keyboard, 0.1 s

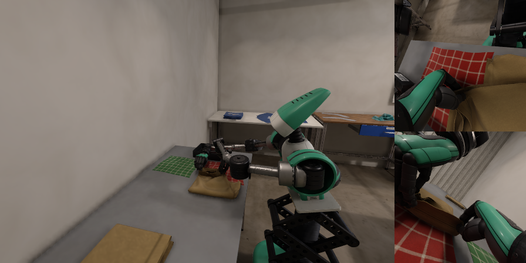R 21 633 1211, -21 74 -64, -25 -67 -70, 0, tips 14 45 121, 16 59 126, 4 57 125, -12 52 122, -28 54 109. L 159 636 1170, -30 93 -19, -78 -36 -51, 0, tips 17 -42 123, 16 -58 126, 4 -54 125, -13 -49 122, -28 -51 109. Base. Camera 681, 0 29 96, 100 1 0

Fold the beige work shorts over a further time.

R> thumb -2 -18 7 index 0 13 4 middle 0 8 2 ring 0 8 1 little -1 8 0 L> thumb -2 20 8 index 0 -14 4 middle 0 -8 2 ring 0 -9 0 little -1 -9 0
